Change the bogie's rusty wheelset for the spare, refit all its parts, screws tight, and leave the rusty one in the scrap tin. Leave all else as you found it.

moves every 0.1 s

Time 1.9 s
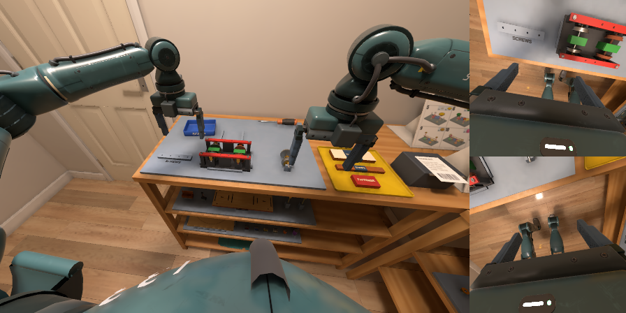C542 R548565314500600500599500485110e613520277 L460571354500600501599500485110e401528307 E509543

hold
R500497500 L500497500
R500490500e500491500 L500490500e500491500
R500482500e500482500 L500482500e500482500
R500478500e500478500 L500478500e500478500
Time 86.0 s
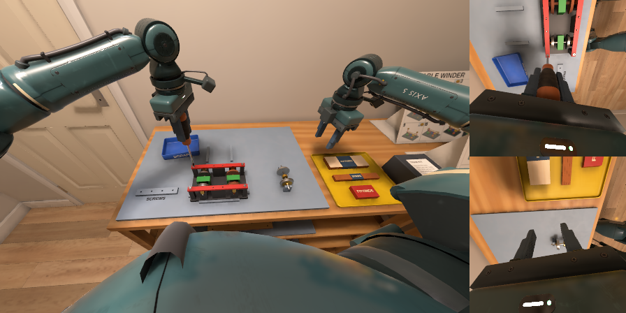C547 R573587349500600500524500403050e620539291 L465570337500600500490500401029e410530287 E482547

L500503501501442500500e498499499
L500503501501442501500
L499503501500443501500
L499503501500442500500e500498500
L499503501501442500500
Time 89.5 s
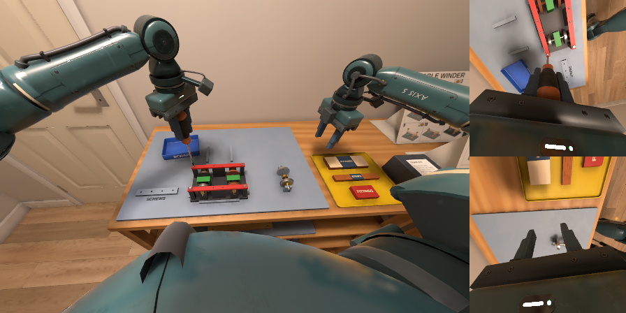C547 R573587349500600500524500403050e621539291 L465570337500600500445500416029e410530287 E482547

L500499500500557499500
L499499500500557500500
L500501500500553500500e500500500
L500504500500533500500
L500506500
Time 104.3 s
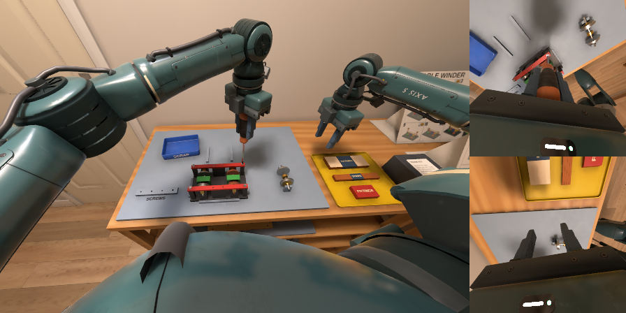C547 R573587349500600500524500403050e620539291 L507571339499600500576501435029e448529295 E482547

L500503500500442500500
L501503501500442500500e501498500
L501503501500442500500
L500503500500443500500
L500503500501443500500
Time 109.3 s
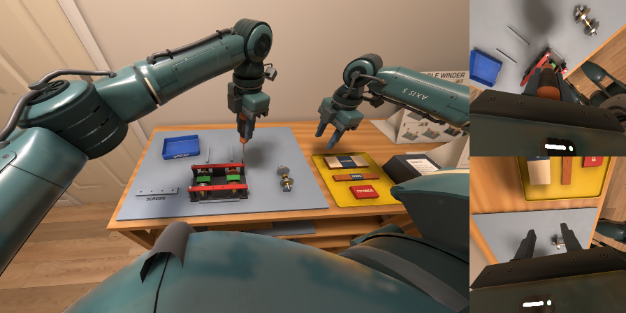C547 R573587349500600500524500403050e620539291 L507571339499600500561501421029e448530295 E482547

L500503500500442499500
L501503501500442500500e501502500
L501503501500442500500
L501503500500442500500e500499500
L500503500501442500500
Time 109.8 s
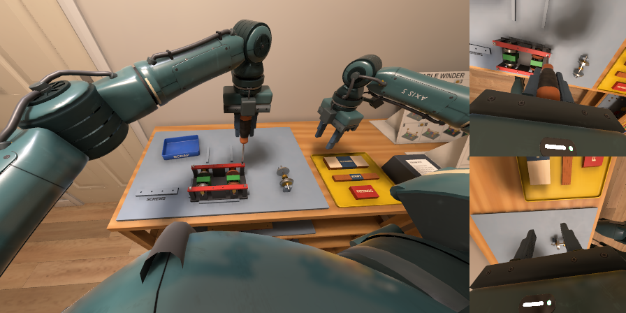C547 R573587349500600500524500403050e621539291 L507571339499600500599501516029e448529295 E482547

L500503501500442500500
L500503501500442500500
L500503500501442500500e497499500
L500503500501442500500
L500502501500445500500
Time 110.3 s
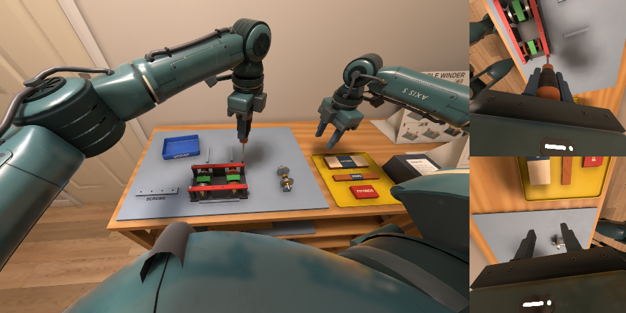C547 R573587349500600500524500403050e621539291 L507571339500600500533500594029e448529295 E482547

L500498501500466500500
L501495500500491500500
L501494500501521500500
L500497500500544500500
L500500500500554500500e500498500
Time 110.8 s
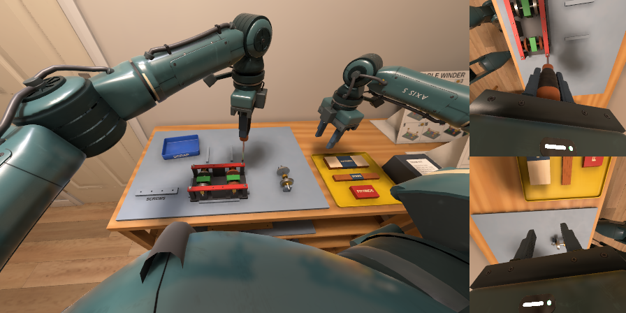C547 R573587349500600500524500403050e620539291 L507569339500600500537500593029e448529295 E482547

L501501500500557499500
L500500500500557499500
L500500500499556500500
L500500499500556500500e501498501
L501500499500557500500
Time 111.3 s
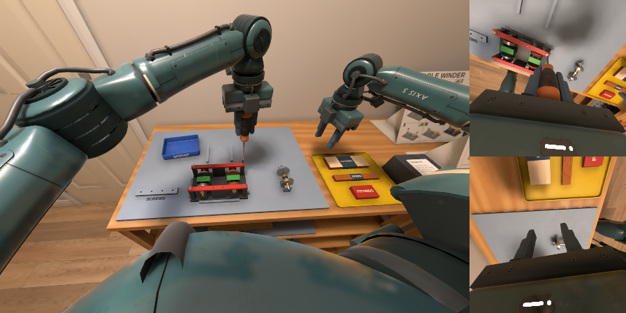C547 R573587349500600500524500403050e620539291 L507570339500600500599500512029e448529295 E482547

L500500500500557500500
L500500500500557500500
L500500500500557500500e500498500
L499500499500557500500
L499499500500557500500
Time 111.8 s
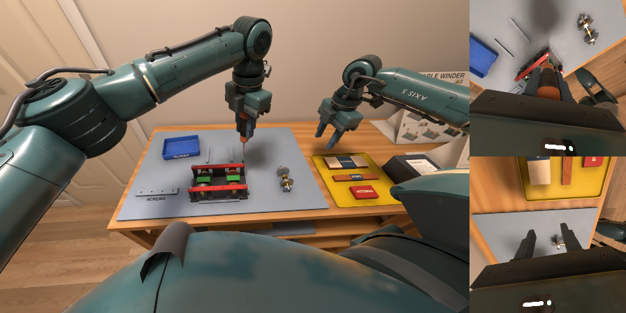C547 R573588349500600500524500403050e620539291 L507570339500600500558500418029e448529295 E482547

L500500500500557500500
L500500500500556500500
L500500499500556500500e499498500
L499500500500557500500
L499500500500557500500
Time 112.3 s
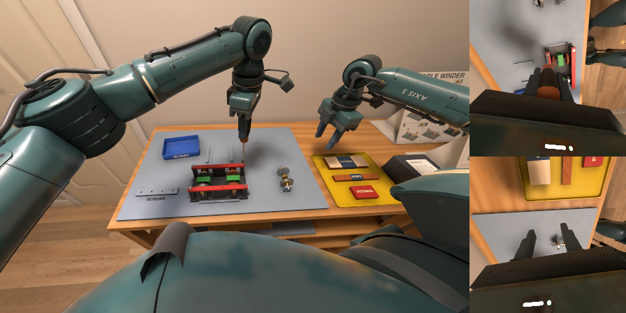C547 R573588349500600500524500403050e620539291 L507570339500600501456500410029e447529295 E482547

L500500500499557500500
L500500500499557500500e500498499
L500500500500556499500
L500500501500552499500
L500503501500533500500
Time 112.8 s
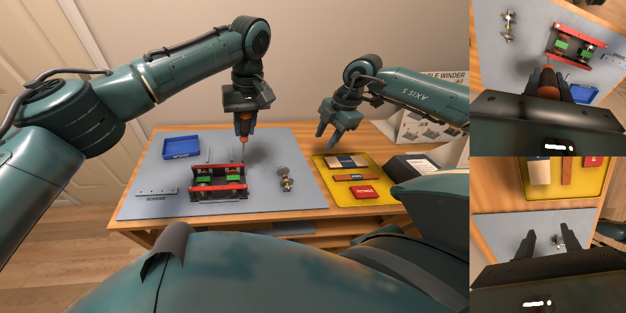C547 R573587349500600500524500403050e621539291 L507570339500600500400500493029e448529295 E482547

L500506500500512500500
L500505500
L500503500
hold
hold
L500503500500476500500
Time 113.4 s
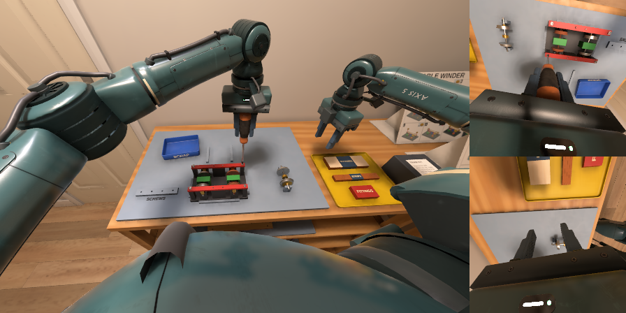C547 R573587349500600500524500403050e620539291 L507571339500600500400500504029e447530295 E482547

L500503500500452500500e499499500
L500503500500443500500
L501503500500442500500
L501503500500442500500
L501503500500443500500e500500500
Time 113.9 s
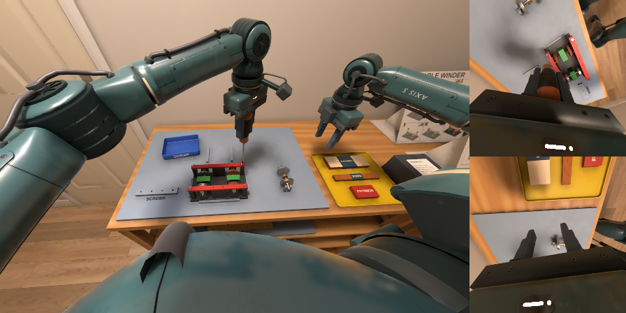C547 R573587349500600500524500403050e620539291 L507571339500600500442500419029e447530295 E482547

L501503500500443500500
L501503501500442500500
L501503501500442500500
L501503501500442500500e499500499
L501502500500442500500
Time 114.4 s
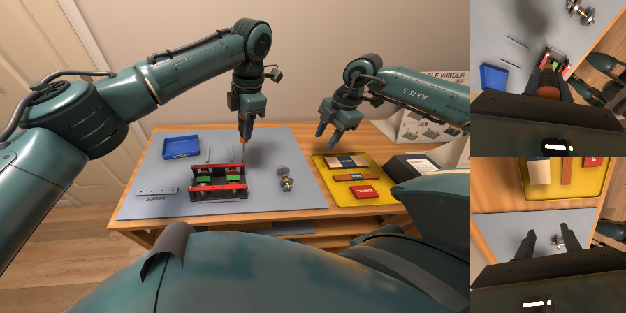C547 R573587349500600500524500403050e620539291 L507571339499600500543500410029e448529295 E482547

L501502500500442500500
L501502500500442500500
L500502500501442499500e497500501
L500502500501442499500
L501502501500442500500
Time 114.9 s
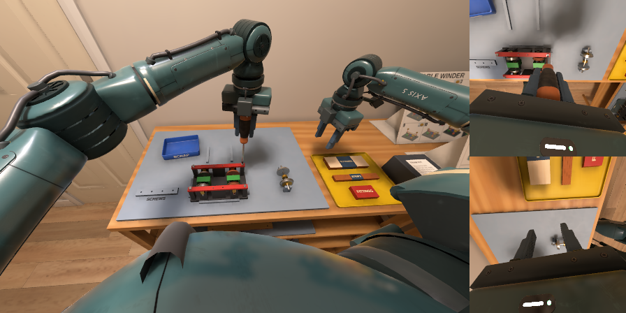C547 R573587349500600500524500403050e621539291 L507571339500600500600500495029e448530295 E482547

L501502501500443500500
L501502501500443500500e498500499
L500502501501442500500
L500502501501442500500
L500502501501442500500e498501500
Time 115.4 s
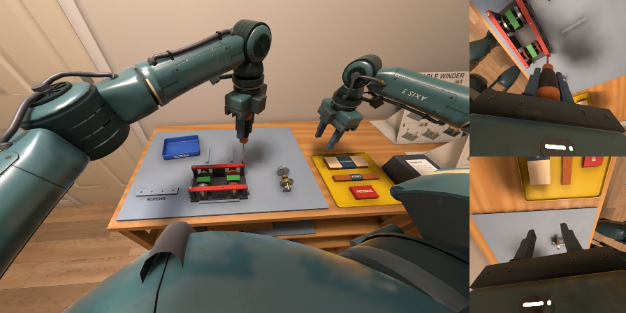C547 R573588349500600500524500403050e620539291 L507571339500600499552501585029e448530295 E482547

L500502501501446500500
L500498500501466500500
L500494500501491500500
L500494501500521499500
L500497500500545500500
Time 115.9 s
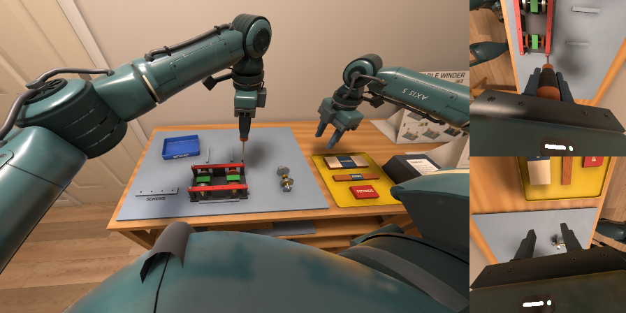C547 R573587349500600500524500403050e620539291 L507569340500600500518500598029e448529295 E482547

L501500500500555500500e502497500
L501500499500556500500
L500500500500556500500
L500500500499557500500
L500500500499557500500e502498500
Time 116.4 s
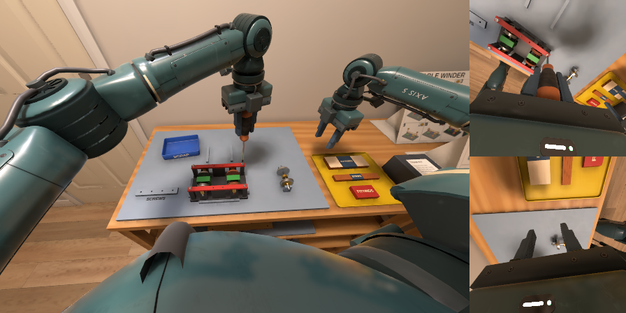C547 R573587349500600500524500403050e621539291 L507569339500600500595500533029e449529295 E482547

L501500499500557500500
L500500499500557499500
L500500500500556499500
L500500500500556500500e500498500
L500500499500557500500
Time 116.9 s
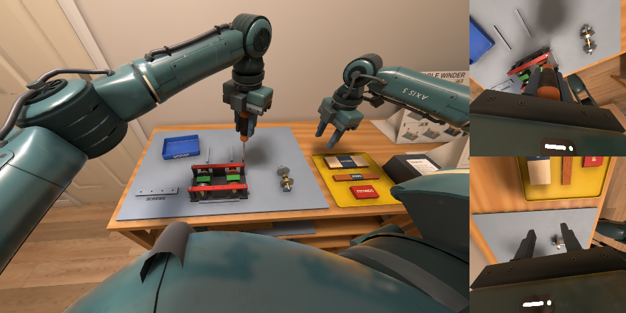C547 R573587349500600500524500403050e621539291 L508569339500600500574500433029e448529295 E482547

L500500499500557500500
L499500500500557500500
L499500500500557500500e499498500
L500500500500557500500
L500499500500556500500
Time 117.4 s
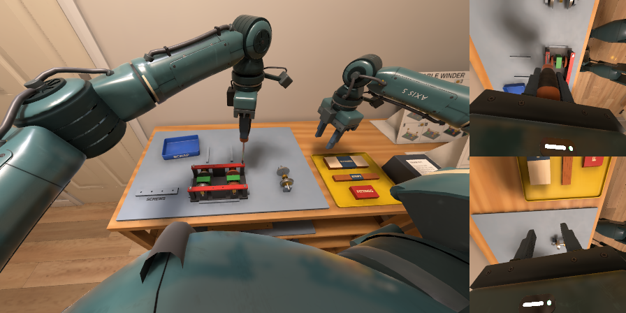C547 R573587349500600500524500403050e620539291 L507570339500600500476500403029e448529295 E482547

L500500500500556500500
L499500501500557500500e500498500
L499500500500557500500
L500499500500556499500
L500501500499553499500
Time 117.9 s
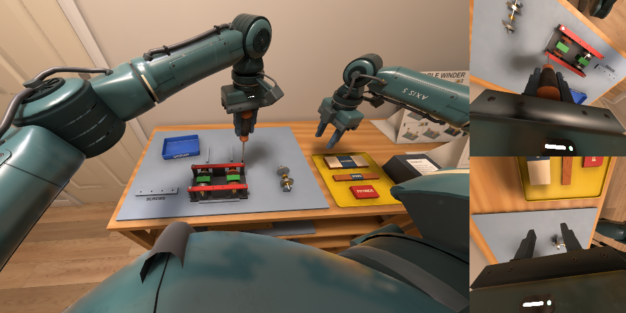C547 R573587349500600500524500403050e620539291 L507569339500600500403500474029e447529295 E482547

L499504501500533500500
L500506500
L500505500500502500500
hold
hold
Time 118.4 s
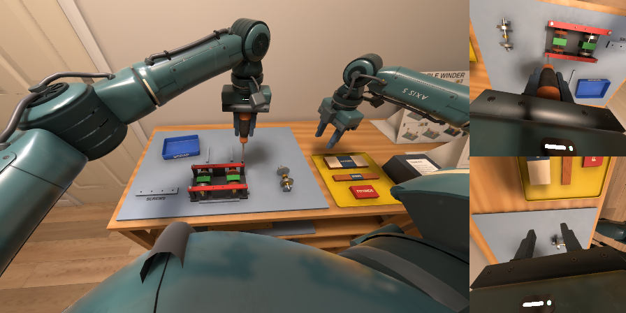C547 R573587349500600500524500403050e620539291 L507571339500600500400500504029e447530295 E482547

L500502500500476500500e499497500
L500502500500452500500
L501502500500443500500
L501502500500442501500
L501502500500442500500e501500501
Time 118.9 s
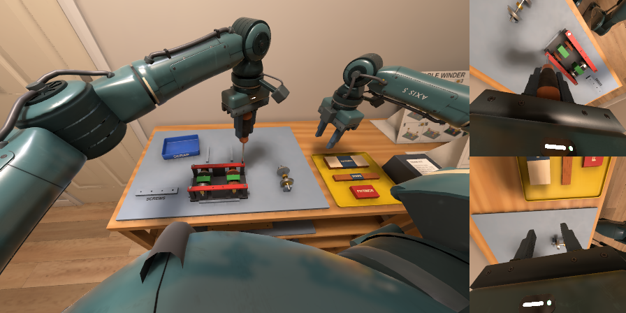C547 R573587349500600500524500403050e621539291 L507571339500600500426500433029e448530295 E482547

L500502500500442500500
L501503500500442500500
L501503500500443500500e502500501
L501503500500443500500
L501503501500442500500
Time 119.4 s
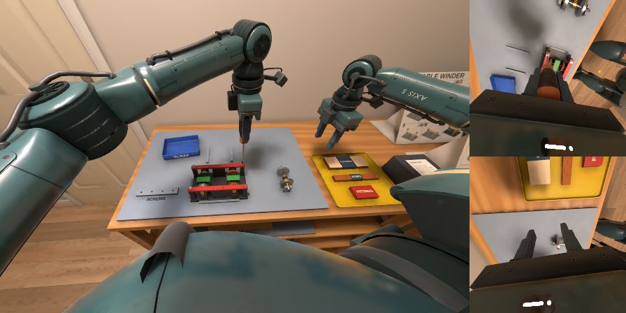C547 R573588349500600500524500403050e620539291 L507571339499600500523500403029e448530295 E482547

L501503501500442500500
L501503501500443500500e499500499
L501503500501443500500
L501503500501442500500
L500503501500442499500
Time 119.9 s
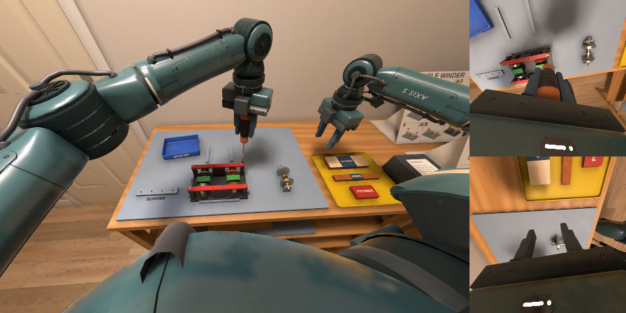C547 R573587349500600500524500403050e621539291 L507571339499600500597501474029e448530295 E482547

L500503501500443499500e499501501
L501503501500443500500
L501503501501442500500
L501503501501442500500
L500503501501443500500e498500500
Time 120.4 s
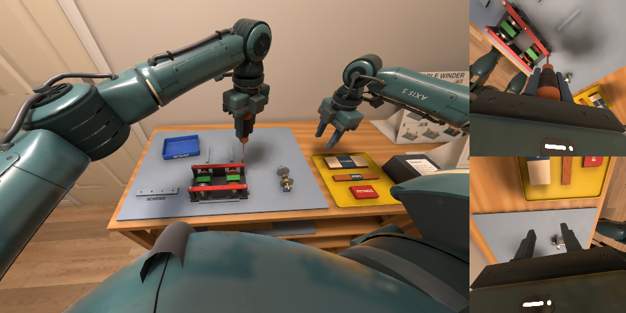C547 R573587349500600500524500403050e620539291 L507571339500600499569501573029e448531295 E482547

L500503501501443500500
L500502501501446500500
L500499501501466500500
L500495501501491500500
L500494500501521500500
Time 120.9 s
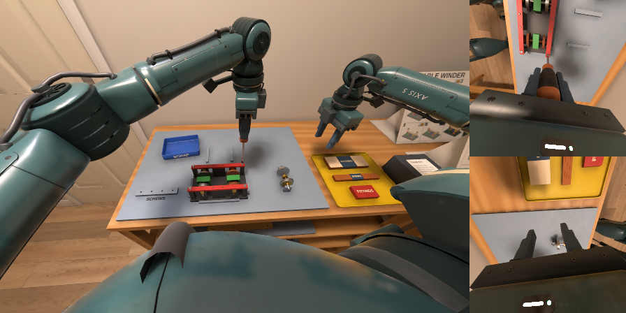C547 R573587349500600500524500403050e620539291 L507570339500600500505500600029e448530295 E482547

L501497500500545500500e500496499
L501500500499555500500
L501500500499556499500
L500500499500557499500
L500500500500557500500e499498499
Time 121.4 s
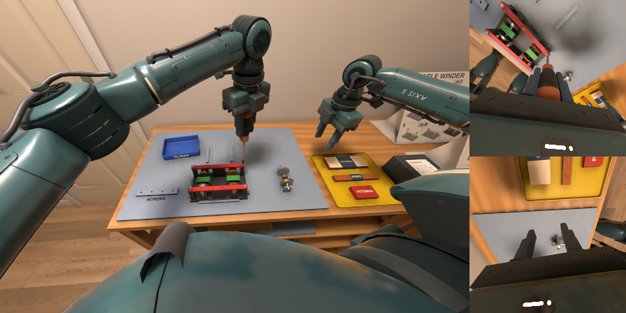C547 R573588349500600500524500403050e620539291 L507570339500600500585500552029e448530295 E482547

L500500500500557500500
L500500500500557500500
L500500499500557500500
L500500499500556500500e500498500
L500500500500556500500
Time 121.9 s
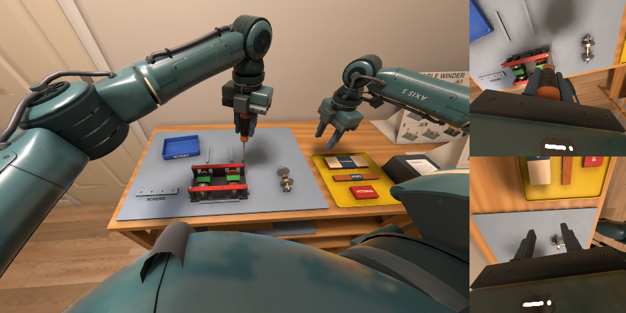C547 R573587349500600500524500403050e621539291 L508570339500600500587500450029e448530295 E482547

L500499500500557500500
L500500500500557500500
L500500499500557500500e499498500
L500500499499557500500
L499500500500556500500
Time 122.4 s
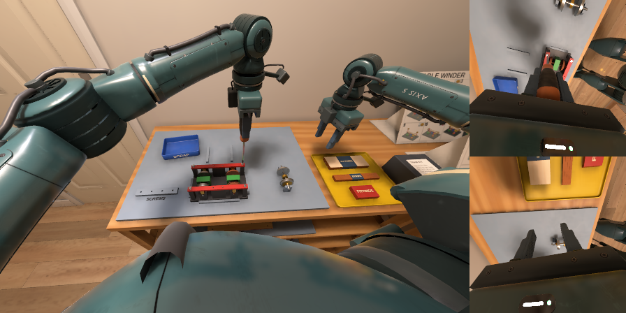C547 R573587349500600500524500403050e620539291 L507569339500600500497500400029e448529295 E482547

L499500500500556500500
L499500500500557500500e499498500
L500500500500557500500
L500500501500557499500
L500500501499557499500
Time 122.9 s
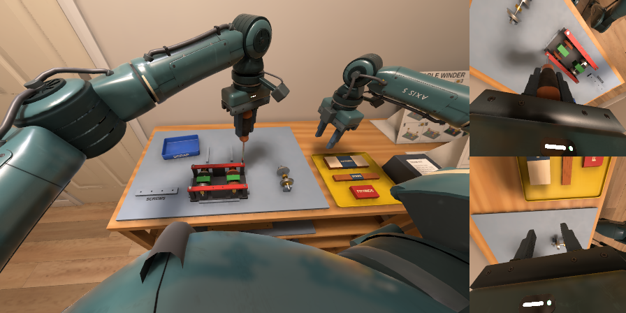C547 R573587349500600500524500403050e620539291 L507569339500600500411500454029e448529295 E482547

L499500501500552500500e500498500
L500503500500533500500
L500506499500512500500
L500505500
L500503500
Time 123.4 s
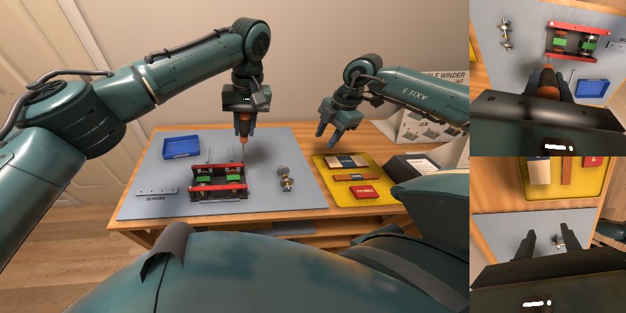C547 R573587349500600500524500403050e620539291 L507571339500600500400500503029e447530295 E482547

hold
hold
L500503500500476500500
L500503500500452500500
L500503500500443500500e499500500
L500503500500442500500
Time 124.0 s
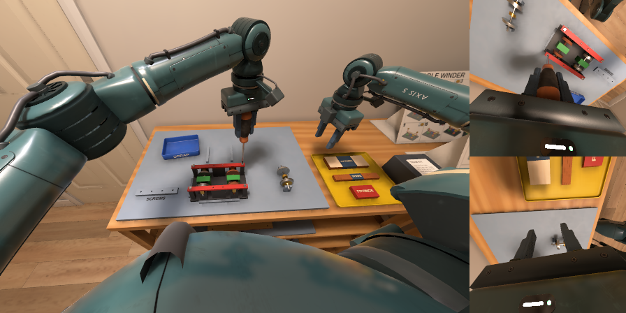C547 R573587349500600500524500403050e620539291 L507571339500600500413500450029e447530295 E482547

L501503500500442500500
L501503500500442500500
L501503501500442500500e501500500
L501503501500443500500
L501503501500443500500
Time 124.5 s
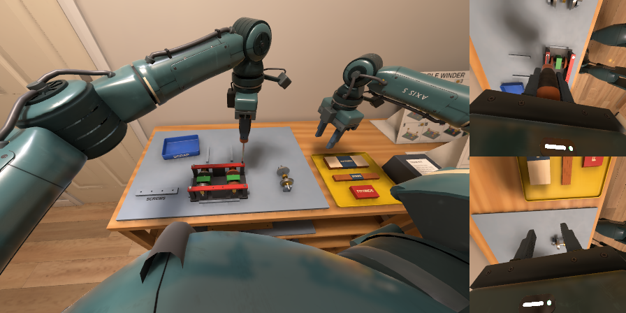C547 R573587349500600500524500403050e621539291 L507571339499600500502500400029e448530295 E482547

L501503501500442500500
L501503501500442500500e499501499
L501503500501442500500
L500503500501442500500
L500503501500442499500
